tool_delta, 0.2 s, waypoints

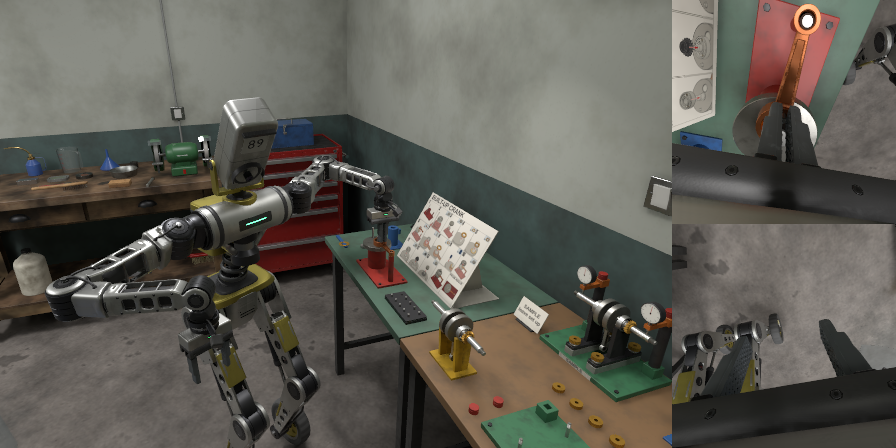R -308 718 843, 0 100 0, -69 0 -73, 70. L 162 701 1529, 0 100 0, -95 0 -32, 6. Base. Camera 850, -1 39 92, 100 2 0

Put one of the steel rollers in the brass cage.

R500500500 L500500503500500500499 B500500500
